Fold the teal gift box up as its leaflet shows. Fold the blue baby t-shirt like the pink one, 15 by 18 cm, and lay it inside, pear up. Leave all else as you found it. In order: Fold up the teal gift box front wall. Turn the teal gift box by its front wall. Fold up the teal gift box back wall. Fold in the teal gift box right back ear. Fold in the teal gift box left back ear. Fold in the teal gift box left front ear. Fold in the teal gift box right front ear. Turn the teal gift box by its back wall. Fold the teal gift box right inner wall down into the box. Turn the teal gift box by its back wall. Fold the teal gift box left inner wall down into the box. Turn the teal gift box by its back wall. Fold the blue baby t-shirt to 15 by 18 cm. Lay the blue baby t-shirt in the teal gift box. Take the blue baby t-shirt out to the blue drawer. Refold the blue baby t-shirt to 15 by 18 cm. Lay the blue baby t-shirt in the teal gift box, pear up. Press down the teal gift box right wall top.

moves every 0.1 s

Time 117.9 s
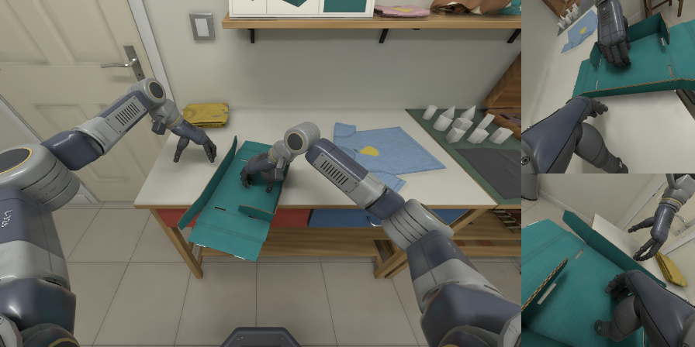C546 R498624354502600499407502536052t515513624i521581625m504580625r488581622l473583609e579594302 L445614378480598493407479471096t515512623i521396625m504394626r487393622l472397603e407560304 E500546

Ri501503500 L504499516500487502500
Rm500503501 L505500515499487501500
L507500516500488501500
Ri500503501 L508501516500488501500
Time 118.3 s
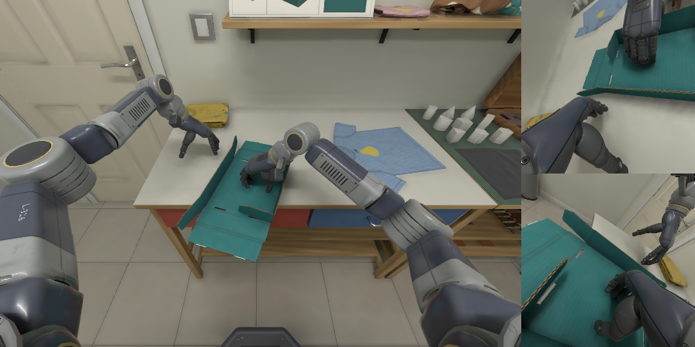C546 R498624354502600499407502536052t515513624i521581625m504580625r488581622l473583609e579594302 L447614385480597489415477453096t515512623i521396625m504394626r487393622l472397603e413559307 E500546

L507501515500488501500
L507501514500489501500
L507501514500489501500
Ri500502502 L506501514500489501500
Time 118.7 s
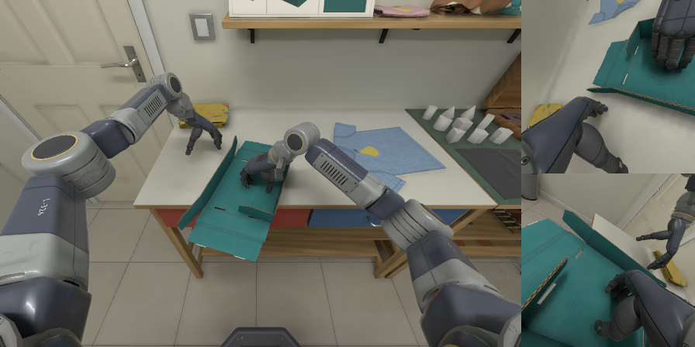C546 R498624354502600499407502536052t515513624i521581625m504580625r488581622l473583609e579594302 L450614391481597484425475439096t515512623i521396625m504394626r487393622l472397603e421559311 E500546

Rm501503502 L506500513499490501500
L506501511499491501500
L504501506
Ri500502500 L500501502
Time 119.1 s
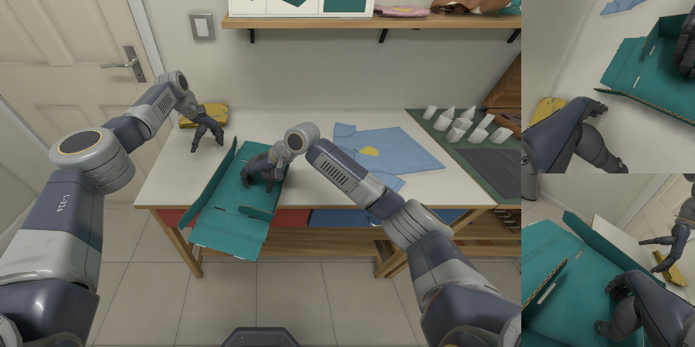C546 R497623354502600499407502536053t515513624i521581626m504581626r488581622l473583609e579594302 L452614395482597482431474432096t515512623i521396625m504394626r487393622l472397603e429559313 E500546

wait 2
Ri500501500m500502501
hold
Rm500502501
Rm500502501 L500500499
